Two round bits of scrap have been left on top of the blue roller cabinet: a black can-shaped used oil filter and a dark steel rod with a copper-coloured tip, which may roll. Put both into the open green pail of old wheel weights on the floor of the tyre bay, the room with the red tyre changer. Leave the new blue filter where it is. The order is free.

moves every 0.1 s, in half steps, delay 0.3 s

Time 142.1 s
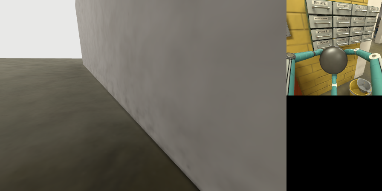C519 R602430000493517598587550498068t500459699i533519699m464521699e691385000

B551464473
B553462471
B556459470
B558458469
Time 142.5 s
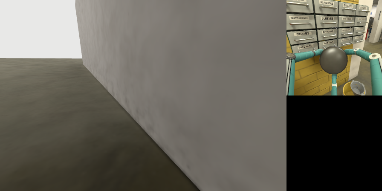C519 R625430020500517599586550492068t500459699i533519699m464521699e710385000

B559457469
B560456468
B562455467
B563454466
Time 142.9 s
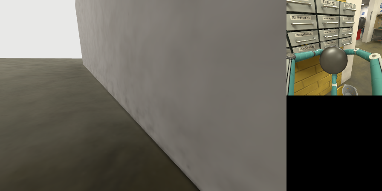C519 R654430043508517598585550484068t500459699i533519699m464521699e734385000

B563454466
Rt499531494i470479490 B564453466
B564453466
B564453466
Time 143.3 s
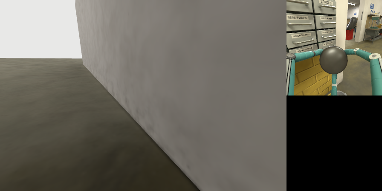C519 R690430066517517597584550476068t500459699i533519699m464521699e763385000

Rt499531493 B563454466
B563455466
B561456467
B560456468
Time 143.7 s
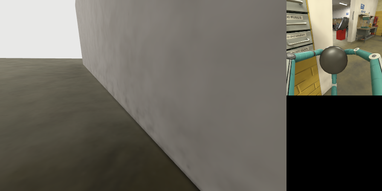C519 R729430086527517595581550468068t500459699i533519699m464521699e794385005

B559457469
B558458469
B555460470
B553462472
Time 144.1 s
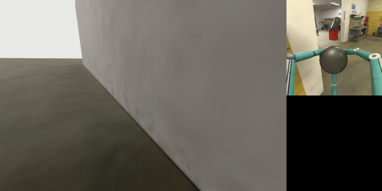C519 R769430102536517592577550461068t500459699i533519699m464521699e825385015

B550464473
B548466475
B545468476
B542470478
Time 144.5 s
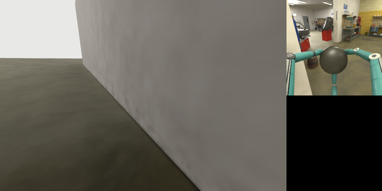C519 R810430114544517588573550453068t500459699i533519699m464521699e861385022

Rt499532493i471480490m540471484 B538472479
B535475481
Rt499531493m539471485 B532478483
B528480486
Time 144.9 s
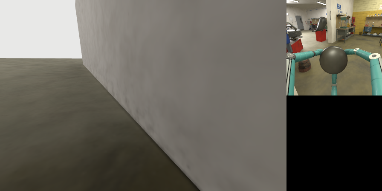C519 R836430119550517585570550449068t500459699i533519699m464521699e878385025

B524483488
B520486490
B516489491
B511492493
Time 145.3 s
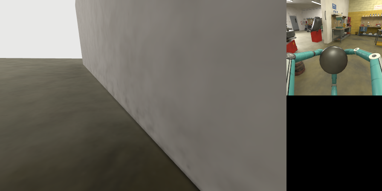C519 R860430123554517582567550445068t500459699i534518699m464521699e898385026

B507495496
hold
hold
hold
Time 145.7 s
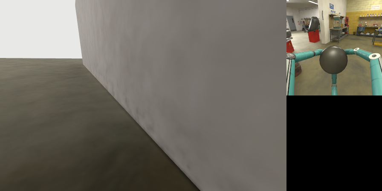C519 R869430124556517581566550444068t500459699i534519699m464521699e904385027

hold
hold
hold
hold
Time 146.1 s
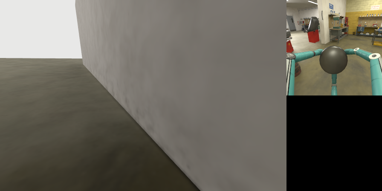C519 R870430124556517581566550444068t500459699i534518699m464521699e905385027

hold
Rt499531493i472480491m538470485
B502500500
B504500501
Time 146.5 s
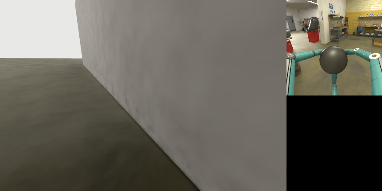C519 R870430124556517581566550444068t500459699i534518699m464521699e905385026

B508500502
B512500502
B516500503
B519500504
B523500504
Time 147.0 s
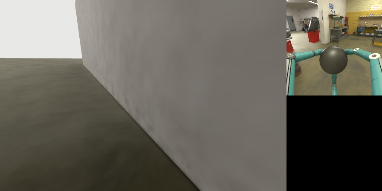C519 R871430126556517581566550444068t500459699i534518699m464520699e907385029

B527500505
B530500506
B533500506
B537500507
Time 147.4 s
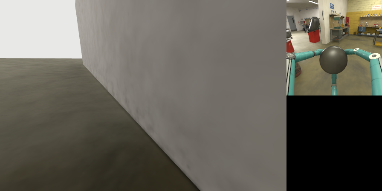C519 R874430132555517582567550444068t500459699i534518699m464520699e910385035

B540500508
B543500508
B546500508
B550500509
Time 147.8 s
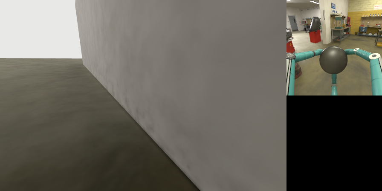C519 R879430144554517583568550446068t500459699i534518699m464520699e917385048

B552500510
B555500511
B557500511
B560500512
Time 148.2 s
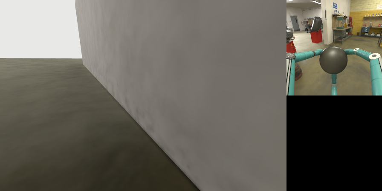C519 R886430162552517584569550447068t500459699i534518699m464520699e926385067

B563500512
B565500512
Rt499531493i473481491 B567500512
B569500513
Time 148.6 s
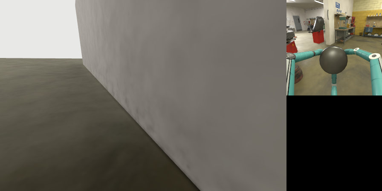C519 R894430184549517585571550450068t500459699i534518699m464520699e937385090

B571500514
B572501514
B574501514
B576501514
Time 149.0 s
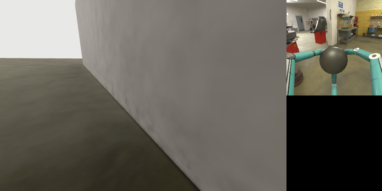C519 R904430214545517587573550453068t500459699i534518699m464520699e952385126

B577500515
Rt499531494 B578500515
Rt499531494 B578500515
Rt499531493 B579501515
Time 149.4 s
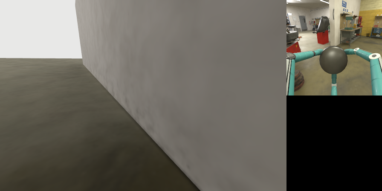C519 R912430244542517589575550456068t500459699i534518699m464520699e964385158

Rt499531493i474481492 B580501515
Rt499531493 B581500515
Rt499531493 B581500516
Rt499531493m539470485 B581500516
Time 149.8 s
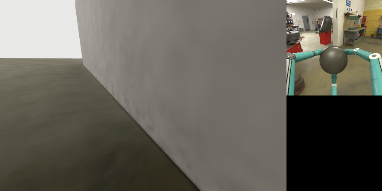C519 R919430275538517591576550459068t500459699i534518699m464520699e975385192

Rt499531493 B580501515
Rt499531493 B580501515
Rt499531493 B580501515
Rt499531493 B579500515
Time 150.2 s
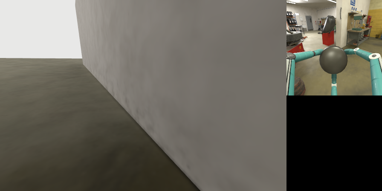C519 R925430308534517593578550462068t500458699i534518699m464520699e985385228

Rt499531493 B578500515
Rt499531493 B577500515
Rt499531493 B577501515
Rt499531493 B575501514
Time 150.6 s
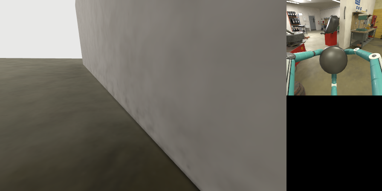C519 R929430337530517594580550465068t500458699i534518699m464520699e991385254

Rt499531493 B574500514
Rt499531493 B572500514
Rt499531493 B570500514
Rt499531493 B568501513
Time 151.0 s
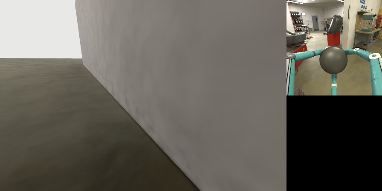C519 R933430373526517595581550469068t500458699i534518699m464520699e999385297

Rt499531493 B566500512
Rt499531493 B564500512
Rt499531493 B562500512
Rt499531493 B560500512
